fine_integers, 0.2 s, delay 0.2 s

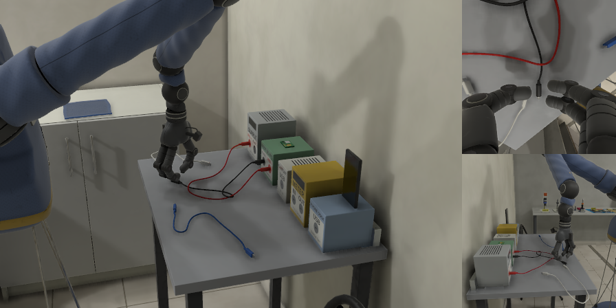R 541 25 33, -1 0 -100, -81 -58 1, 25, tips 0 -24 158, 15 23 160, -15 23 160. Camera 181 -1455 778, 31 86 -41, 94 -34 0
54087,2549,3273,27905,-14392,-128,2461,0,-2399,15799,1517,2321,15997,-1517,2303,16021

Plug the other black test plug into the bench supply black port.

54532,2003,1112,28540,-13604,-767,1496,0,-2051,15857,1517,1919,15953,-1517,1968,15975
